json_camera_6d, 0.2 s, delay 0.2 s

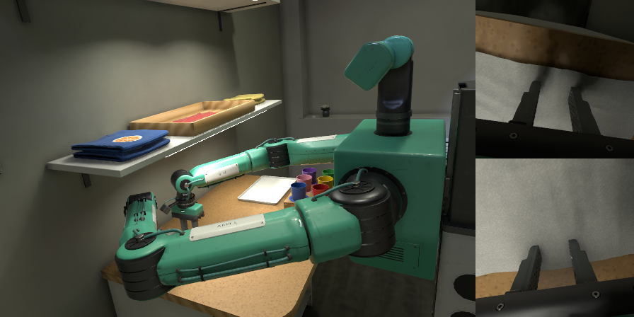R -169 277 1154, 10 95 29, -87 -6 48, 35. L -261 336 995, 10 95 29, -88 -6 48, 35. Base. Camera 601, -10 -95 -30
{"right": {"position": [-0.169, 0.277, 1.154], "rotation": [-0.476, 0.303, -0.825, -0.874, -0.060, 0.482], "gripper": 0.035}, "left": {"position": [-0.261, 0.336, 0.995], "rotation": [-0.473, 0.301, -0.828, -0.876, -0.058, 0.479], "gripper": 0.035}, "base": [0.000, 0.000, 0.000]}

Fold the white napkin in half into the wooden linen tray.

{"right": {"position": [-0.169, 0.280, 1.155], "rotation": [-0.476, 0.303, -0.825, -0.873, -0.050, 0.485], "gripper": 0.029}, "left": {"position": [-0.262, 0.339, 0.995], "rotation": [-0.473, 0.302, -0.828, -0.875, -0.057, 0.480], "gripper": 0.028}, "base": [0.000, 0.000, 0.000]}
